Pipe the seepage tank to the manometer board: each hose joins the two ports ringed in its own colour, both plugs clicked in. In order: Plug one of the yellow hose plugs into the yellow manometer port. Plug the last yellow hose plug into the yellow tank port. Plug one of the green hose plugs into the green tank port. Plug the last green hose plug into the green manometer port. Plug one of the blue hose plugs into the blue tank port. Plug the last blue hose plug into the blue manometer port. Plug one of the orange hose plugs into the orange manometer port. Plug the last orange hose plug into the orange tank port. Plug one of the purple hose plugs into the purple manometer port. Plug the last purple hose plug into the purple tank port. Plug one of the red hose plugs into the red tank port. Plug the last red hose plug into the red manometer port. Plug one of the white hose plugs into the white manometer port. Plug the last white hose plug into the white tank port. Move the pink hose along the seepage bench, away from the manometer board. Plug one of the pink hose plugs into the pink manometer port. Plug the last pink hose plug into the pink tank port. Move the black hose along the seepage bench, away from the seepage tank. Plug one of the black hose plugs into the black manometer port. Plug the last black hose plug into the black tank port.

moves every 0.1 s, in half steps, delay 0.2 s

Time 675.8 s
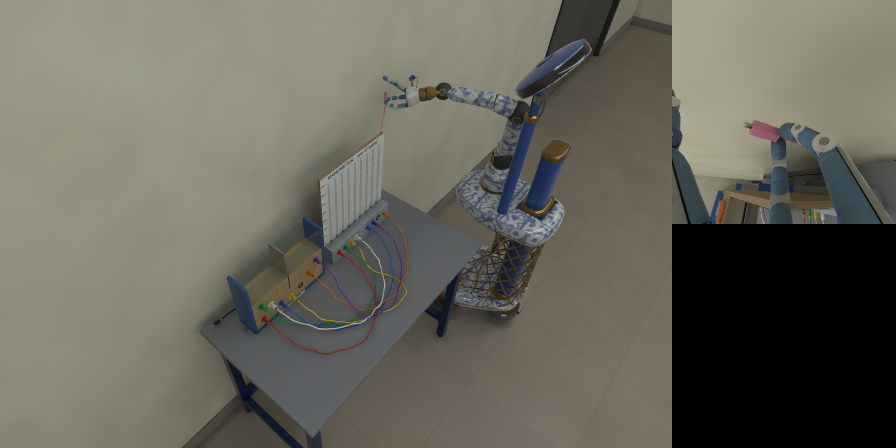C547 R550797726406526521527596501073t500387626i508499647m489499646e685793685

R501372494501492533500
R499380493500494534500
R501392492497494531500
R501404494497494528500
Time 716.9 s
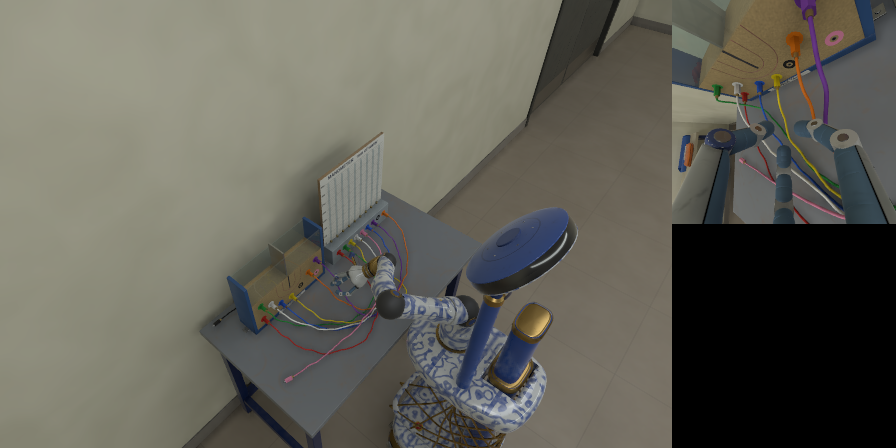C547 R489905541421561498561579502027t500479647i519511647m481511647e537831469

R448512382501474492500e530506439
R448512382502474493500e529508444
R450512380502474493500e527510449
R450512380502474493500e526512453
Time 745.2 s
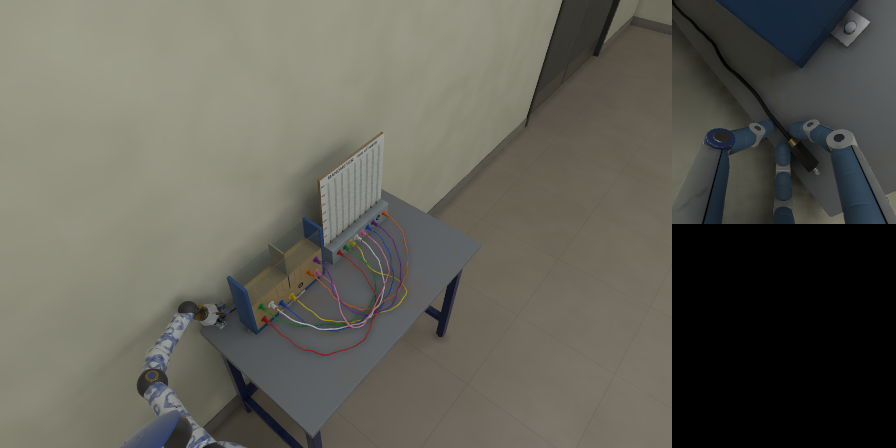C547 R367937530527586543455550426020t500478647i514507647m485508646e341870424

Ri491500497m509499497
Ri491502498m507502498
Ri492503498
Ri493503498m506501498
hold
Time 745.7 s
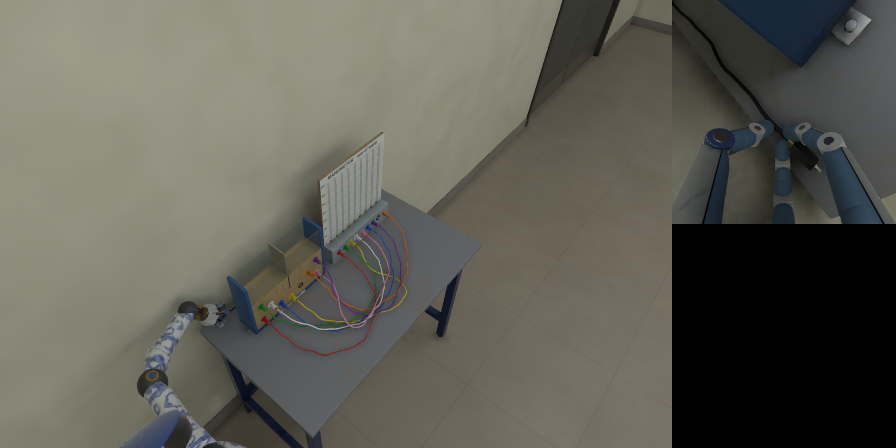C547 R367938530527586543455550426012t500478647i509503646m490504646e341870424

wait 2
R497492497
R496482495
R495474494i492501497m507499497
R495474494i489498496m511497496
R497484497i487497495m513496495
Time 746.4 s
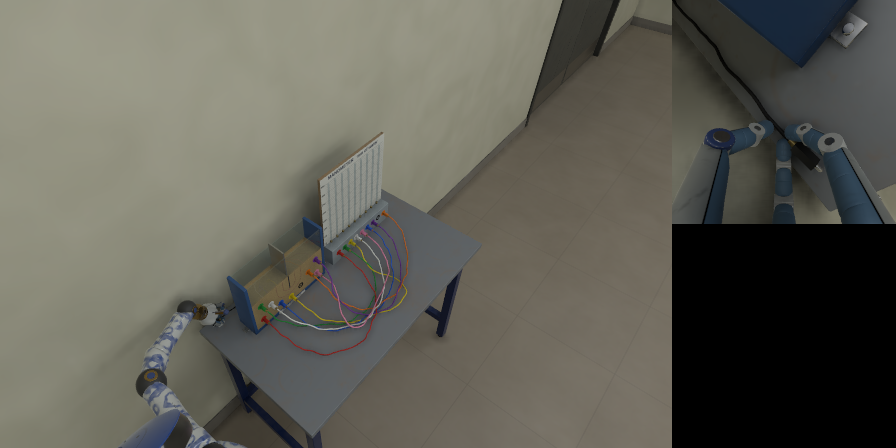C547 R366936530526586543455550426013t500478647i509505647m490505647e341869423

Ri485496494
Ri484495493
hold
hold
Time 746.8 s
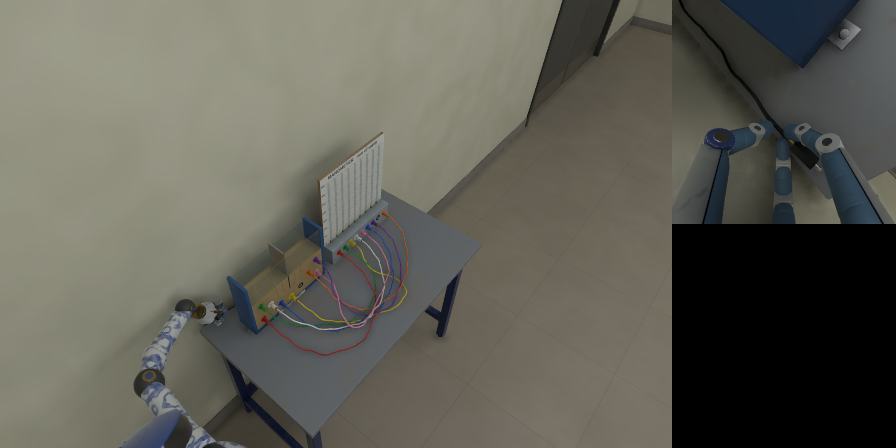C547 R366933529526586543455550426012t500478647i508503648m490504647e340867422

hold
R495484491501498502500
R491468479503496503500
R485450463505494503500
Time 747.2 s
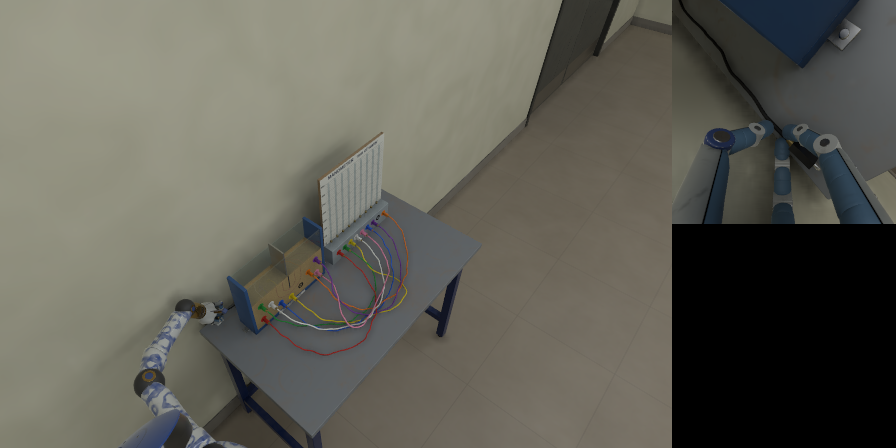C547 R365932529526586543455550426012t500478647i507502648m489503647e339866421

R483436454507492505500
R485416450509488508500
R489396452511482509500
R495380457512480511500e503396438
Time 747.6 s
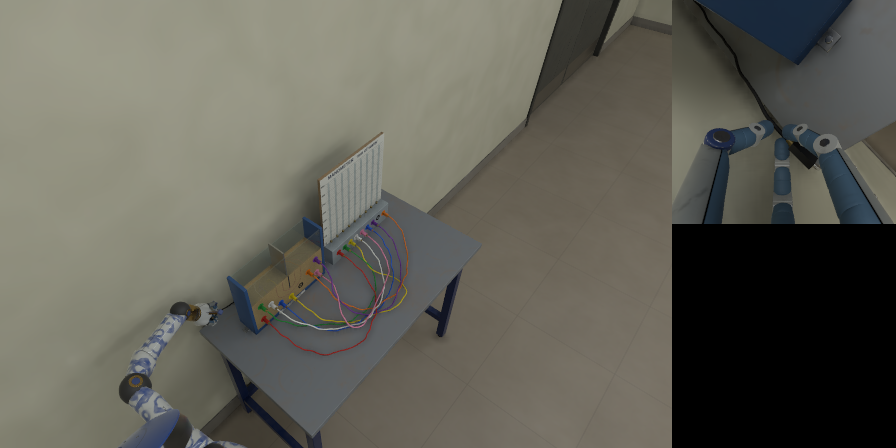C547 R362921521520585548457552426012t500478647i507502648m489503647e334857414

R499374464513478513500e518396443
R498370470512476514500
R500366472512478514500
R501370473513480515500
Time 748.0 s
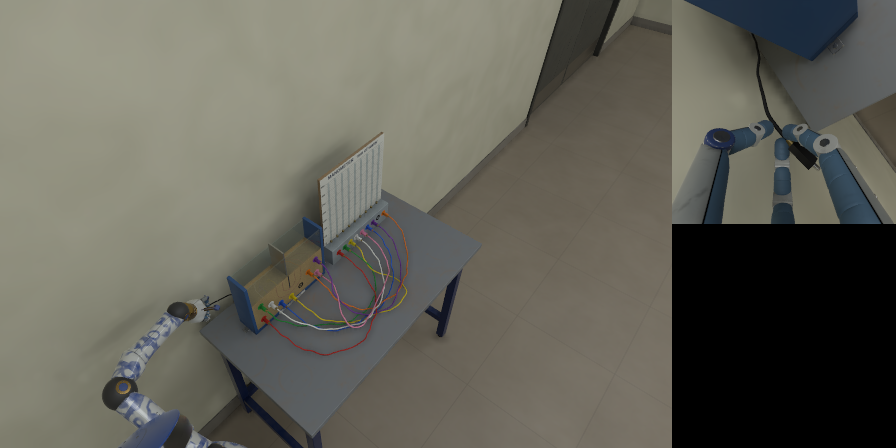C547 R360896513504581558464556425012t500478647i507502648m489503647e334836400

R501370476514482517500
R503368485515490521500
R504368492517498527500e549446462
R502368496518504531500e543456464
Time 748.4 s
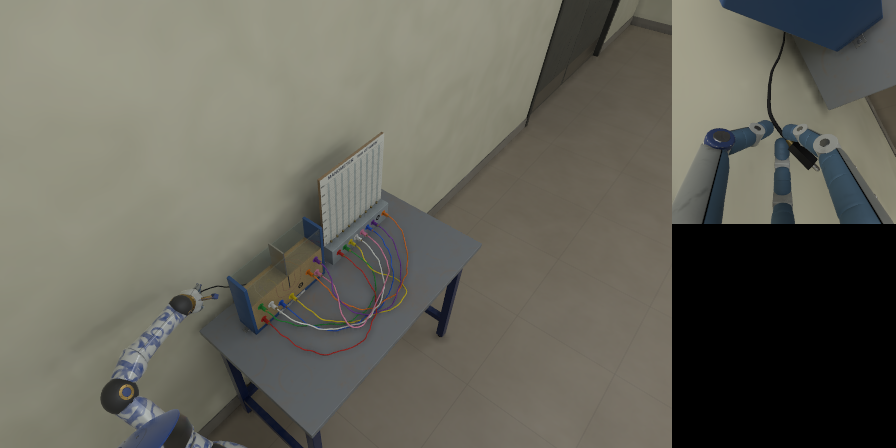C547 R360868507486574565468559426012t500478647i507502648m489503647e345815389

R503368497520506533500e540462467
R503368500520508533500
R501368502518510534500
R500370500518510534500
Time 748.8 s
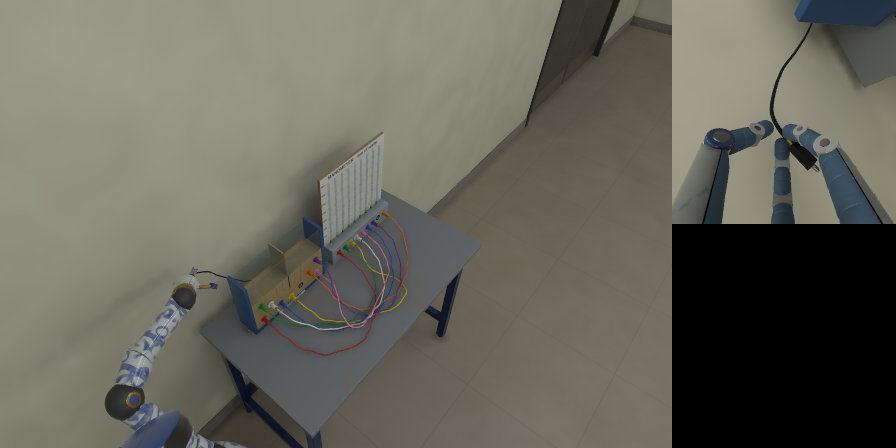C547 R361839506473560575452560436012t500478647i507502648m489503647e354805381

R502368499519508536500
R503368500521508535500
R501368502521508535500
R501368502524508535500
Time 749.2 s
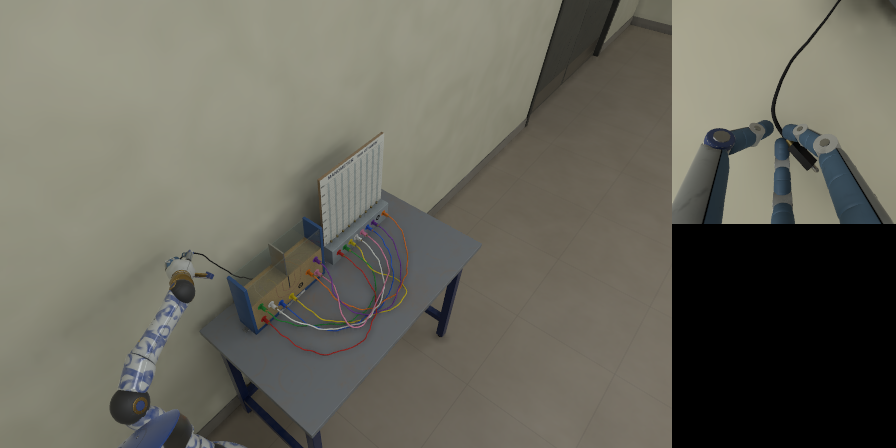C547 R361807507466539585432552449012t500478647i507502648m489503647e362799376

R503372500528506534500i485496492
R504376499534502531500i484495492
R506380501537500529500i483495492
R506386501537500526500
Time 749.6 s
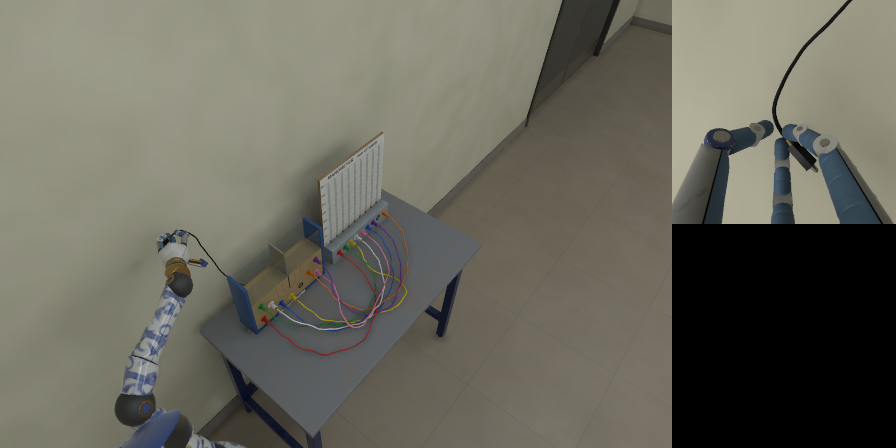C547 R362779507463513592418542461011t500478647i507502648m490503647e368796374

R506396501536500525500i483495492
R503408500532500523500e515496508
R504418502529500520500
R500432503526500515500
